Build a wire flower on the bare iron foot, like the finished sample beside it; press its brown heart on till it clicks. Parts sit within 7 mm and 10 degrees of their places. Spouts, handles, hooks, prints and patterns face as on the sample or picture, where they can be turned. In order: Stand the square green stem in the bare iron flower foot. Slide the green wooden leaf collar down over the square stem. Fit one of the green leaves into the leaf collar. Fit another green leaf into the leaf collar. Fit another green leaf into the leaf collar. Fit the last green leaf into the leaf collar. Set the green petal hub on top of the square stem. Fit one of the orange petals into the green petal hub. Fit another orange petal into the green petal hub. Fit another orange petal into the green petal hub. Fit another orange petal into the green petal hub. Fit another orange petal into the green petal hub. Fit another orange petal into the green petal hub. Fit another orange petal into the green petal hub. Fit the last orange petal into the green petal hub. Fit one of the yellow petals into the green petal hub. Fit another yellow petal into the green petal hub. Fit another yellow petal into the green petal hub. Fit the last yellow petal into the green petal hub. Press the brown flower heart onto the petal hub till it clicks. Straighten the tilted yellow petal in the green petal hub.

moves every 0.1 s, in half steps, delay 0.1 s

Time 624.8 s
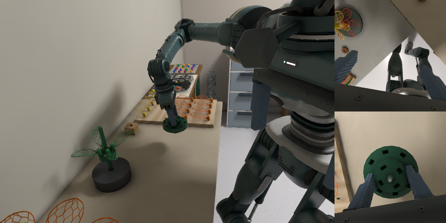C528 R496601431520598496480500402054e517529500 L534544305500600500470500596110e599476270

R427426423500578500500
R425430422498580501500
R424430420498580501500
R427430422498576501500e456462442
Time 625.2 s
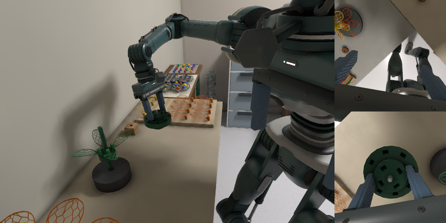C528 R478583413514598485425501434054e504522487 L534544305500600500470500596110e599477270

R427428423500572500500
R436432433500560500500
R446440445500546500500
R459456460499530502500
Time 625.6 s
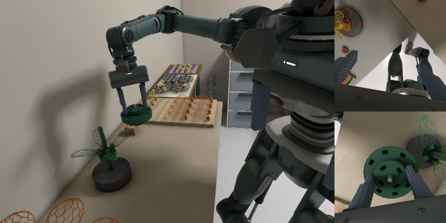C528 R465569399507598481404501472054e496514475 L534544305500600500470500596110e599476270

R473472473499518502500
R487488485
R497496497500502500500
hold
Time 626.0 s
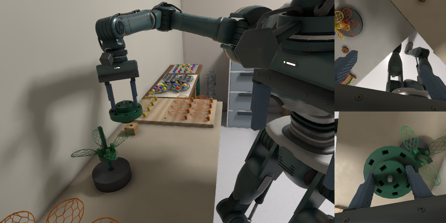C528 R461565395504598480402500480054e494512471 L534544305500600500470500596110e599477270

hold
R500500500
hold
R491500498
R474500495
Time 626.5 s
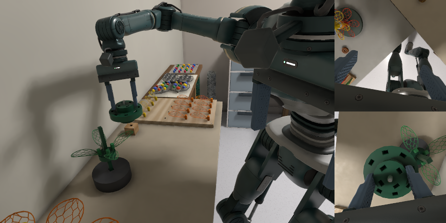C528 R460565395504598480402500480054e494512471 L534544305500600500470500596110e599477270

R458500494
R452502491
R447502491e485496465
R447500489501500502500
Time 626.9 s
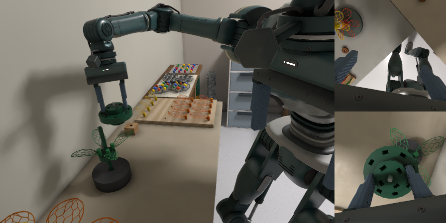C528 R451566393505598480402501480054e491513465 L534544305500600500470500596110e599477270

R447500491
R453502491
R465506494
R480510497502500499500
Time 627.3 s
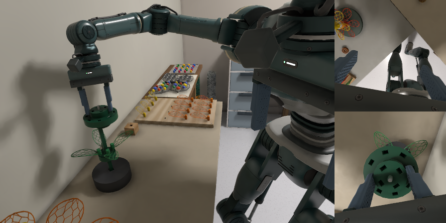C528 R441566391504598480402500480054e488514457 L534544305500600500470500596110e599476270

R494512500
R498512501
R500508500
hold
